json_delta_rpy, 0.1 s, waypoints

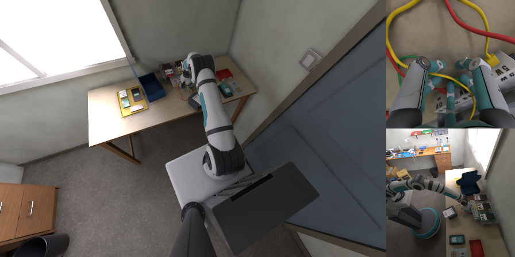R 786 -168 876, 25 -6 -97, 94 -23 26, 42, tips 0 -29 146, 27 -9 147, 17 23 147, -17 24 146, -28 -9 146. Base. Camera 1 157 1696, 41 -21 -89, -44 -90 0

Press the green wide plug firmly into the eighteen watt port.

{"arm": {"position": {"x": -0.6, "y": 0.2, "z": 0.5}, "rotation": {"roll": 0.0, "pitch": 0.0, "yaw": 1.0}, "index": {"index_x": 0.1, "index_y": 0.0, "index_z": 0.0}, "middle": {"middle_x": 0.6, "middle_y": 0.6, "middle_z": 0.0}, "ring": {"ring_x": 0.3, "ring_y": 0.0, "ring_z": -0.1}, "little": {"little_x": -0.1, "little_y": -0.1, "little_z": 0.0}}, "base": {"forward": 0.8, "left": 0.1, "turn_left": 0.0}}
